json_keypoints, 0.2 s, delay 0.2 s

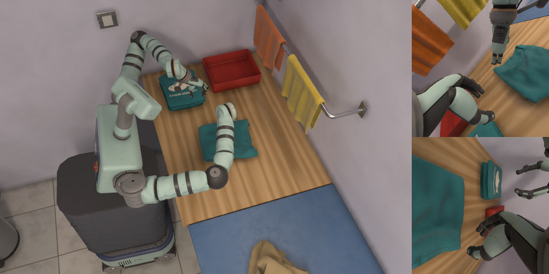R 594 99 934, 60 7 -80, -36 92 -19, 33, tips 12 17 104, 18 62 105, 3 62 105. L 460 224 992, 0 0 -100, -100 1 0, 40, tips 13 -13 104, 18 -65 105, 4 -66 105. Base. Camera 248 -895 2265, 12 56 -82, 97 -22 0
{"right": {"points": [522.7, 90.6, 1030.4, 603.6, 74.7, 939.3, 584.7, 123.3, 929.4], "thumb": [12.4, 16.7, 104.2], "index": [17.6, 62.2, 105.1], "middle": [3.3, 62.5, 105.0]}, "left": {"points": [459.5, 224.0, 1111.7, 429.9, 224.0, 991.6, 489.6, 223.3, 991.8], "thumb": [12.7, -13.3, 104.2], "index": [17.9, -65.2, 105.1], "middle": [3.8, -65.9, 105.0]}, "base": [0.0, 0.0, 0.000]}

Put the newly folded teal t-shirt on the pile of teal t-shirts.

{"right": {"points": [501.1, 103.0, 1049.0, 529.3, 80.2, 931.5, 511.7, 130.5, 929.6], "thumb": [12.4, 16.6, 104.2], "middle": [3.4, 62.5, 105.0]}, "left": {"points": [459.4, 223.8, 1111.8, 429.6, 223.9, 991.7, 489.7, 223.1, 991.9], "thumb": [12.9, -13.7, 104.2], "index": [17.8, -64.7, 105.1], "middle": [3.8, -66.0, 105.0]}}
